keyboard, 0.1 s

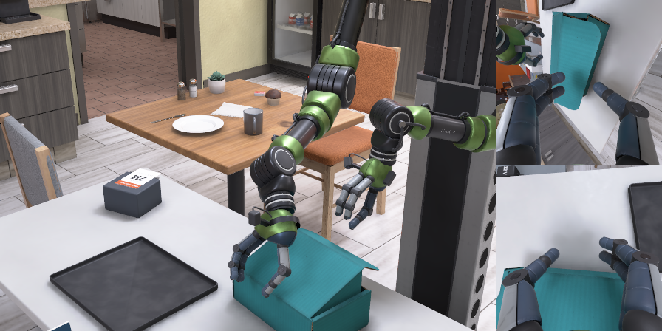R 3 708 1044, -43 79 -44, -72 -1 69, 59, tips 0 -39 145, 12 37 146, -12 38 147. L 218 664 1225, -55 67 -50, 44 74 50, 42, tips 0 30 145, 12 -29 147, -12 -29 146. Base. Camera 825, 0 40 92, 100 1 0

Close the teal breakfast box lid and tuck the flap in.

-
